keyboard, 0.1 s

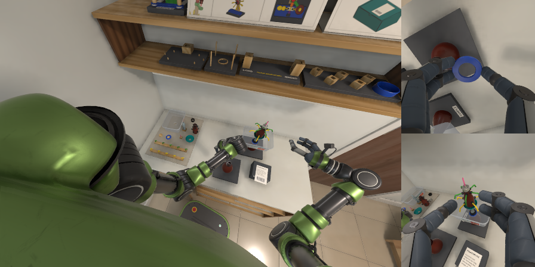R 466 565 323, -19 34 92, 98 12 16, 32, tips 0 -25 145, 12 24 147, -12 24 147. L 135 827 366, -3 100 -7, -68 3 73, 38, tips 0 28 145, 12 -27 147, -12 -27 147. Base. Camera 975, 0 83 55, 100 0 0

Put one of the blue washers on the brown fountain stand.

L> d12 f4 s8 i1 e1 x15
